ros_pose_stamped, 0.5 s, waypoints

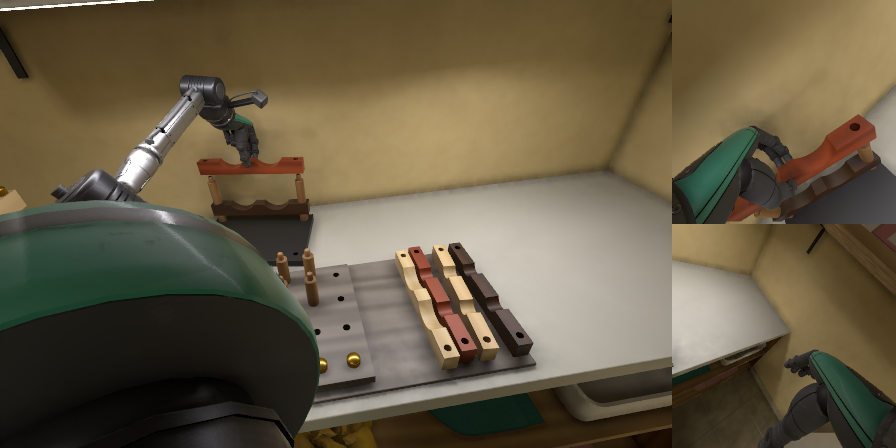R 464 -92 333, 0 0 -100, 100 0 0, 96, tips 15 -12 123, 21 106 124, 4 106 125, -13 107 122, -28 104 102. L 315 830 205, 3 3 -100, -62 -78 -4, 21, tips 14 -29 124, 24 -65 126, 6 -65 125, -10 -42 56, -22 -42 51. Base. Head 56 33. Camera 83 74 520, 44 69 -57, 82 -57 -6
right_pose: {position: {x: 0.4643, y: -0.0922, z: 0.3329}, orientation: {x: -0.707, y: -0.707, z: 0.000, w: 0.001}}
right_gripper: {position: 0.0960}
right_thumb: {thumb_x: 0.0149, thumb_y: -0.0120, thumb_z: 0.1231}
right_index: {index_x: 0.0211, index_y: 0.1056, index_z: 0.1242}
right_middle: {middle_x: 0.0039, middle_y: 0.1063, middle_z: 0.1253}
right_ring: {ring_x: -0.0125, ring_y: 0.1067, ring_z: 0.1216}
right_little: {little_x: -0.0281, little_y: 0.1044, little_z: 0.1022}
left_pose: {position: {x: 0.3148, y: 0.8296, z: 0.2050}, orientation: {x: -0.945, y: 0.328, z: -0.008, w: 0.020}}
left_gripper: {position: 0.0210}
left_thumb: {thumb_x: 0.0144, thumb_y: -0.0291, thumb_z: 0.1243}
left_index: {index_x: 0.0238, index_y: -0.0647, index_z: 0.1256}
left_middle: {middle_x: 0.0057, middle_y: -0.0654, middle_z: 0.1247}
left_ring: {ring_x: -0.0103, ring_y: -0.0425, ring_z: 0.0557}
left_little: {little_x: -0.0219, little_y: -0.0418, little_z: 0.0509}
base: {forward: 0.0000, left: 0.0000, turn_left: 0.000}
head: {pan: 0.969, tilt: 0.570}

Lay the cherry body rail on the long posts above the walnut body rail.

right_pose: {position: {x: 0.4642, y: -0.0927, z: 0.3330}, orientation: {x: -0.707, y: -0.707, z: 0.000, w: 0.000}}
left_pose: {position: {x: 0.3161, y: 0.8275, z: 0.1914}, orientation: {x: -0.944, y: 0.329, z: -0.005, w: 0.017}}
left_gripper: {position: 0.0061}
left_thumb: {thumb_x: 0.0168, thumb_y: -0.0470, thumb_z: 0.1187}
left_index: {index_x: 0.0230, index_y: -0.0554, index_z: 0.1228}
left_middle: {middle_x: 0.0059, middle_y: -0.0586, middle_z: 0.1224}
left_ring: {ring_x: -0.0096, ring_y: -0.0417, ring_z: 0.0567}
left_little: {little_x: -0.0215, little_y: -0.0417, little_z: 0.0509}
base: {forward: -0.0001, left: 0.0005, turn_left: -0.001}
